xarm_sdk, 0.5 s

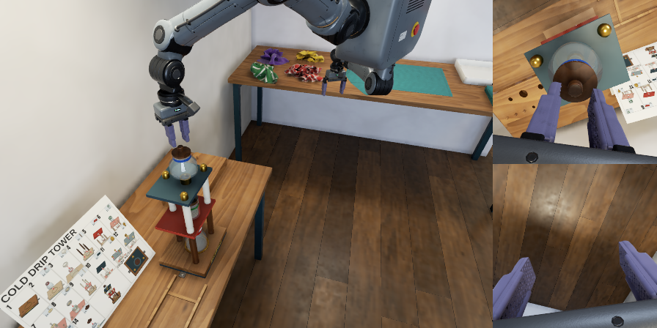R 329 -379 971, 0 0 -100, 58 82 0, 94. L 237 693 1238, 0 0 -100, 16 99 0, 32. Base. Camera -444 1124 1763, 54 -57 -62, -73 -68 -1
right.set_servo_cartesian([329.3, -379.4, 970.9, 179.8, -0.2, 144.8])
right.set_gripper_position(850)
left.set_servo_cartesian([236.6, 692.6, 1237.7, -179.8, -0.1, 170.7])
left.set_gripper_position(290)
base.move(0.0, 0.0, 0.0)

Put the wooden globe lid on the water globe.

right.set_servo_cartesian([329.3, -379.4, 971.0, 179.8, -0.2, 144.8])
left.set_servo_cartesian([290.7, 688.3, 1251.9, -179.8, -0.1, 170.7])
left.set_gripper_position(652)
base.move(0.0, -0.1, 0.0)
